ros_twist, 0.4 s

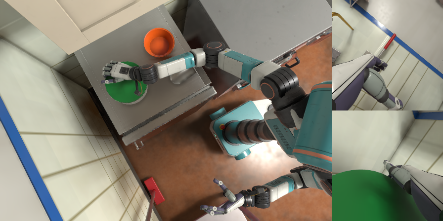R 557 -606 80, 41 -19 -89, 59 -69 42, 0, tips 64 96 79, 23 90 110, 4 93 116, -14 87 111, -33 78 96. L 438 50 234, 49 -87 -5, -83 -45 -34, 93, tips 15 10 122, 21 -103 119, 4 -105 123, -13 -106 119, -28 -102 98. Camera 478 -232 1207, -6 -10 -99, -87 50 0

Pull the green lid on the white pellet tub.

right_twist: {linear: {x: -0.063, y: 0.121, z: -0.001}, angular: {x: 0.00, y: 0.00, z: 0.00}}
right_gripper: {position: 0.000}
right_thumb: {thumb_x: 0.000, thumb_y: 0.000, thumb_z: 0.000}
right_index: {index_x: 0.000, index_y: -0.003, index_z: 0.000}
right_middle: {middle_x: 0.000, middle_y: 0.000, middle_z: 0.000}
right_ring: {ring_x: 0.000, ring_y: 0.000, ring_z: 0.000}
right_little: {little_x: 0.000, little_y: 0.000, little_z: 0.000}
left_twist: {linear: {x: 0.000, y: 0.000, z: 0.000}, angular: {x: 0.00, y: 0.00, z: 0.00}}
left_gripper: {position: 0.093}
left_thumb: {thumb_x: 0.000, thumb_y: 0.000, thumb_z: 0.000}
left_index: {index_x: 0.000, index_y: 0.000, index_z: 0.000}
left_middle: {middle_x: 0.000, middle_y: 0.000, middle_z: 0.000}
left_ring: {ring_x: 0.000, ring_y: 0.000, ring_z: 0.000}
left_little: {little_x: 0.000, little_y: 0.000, little_z: 0.000}
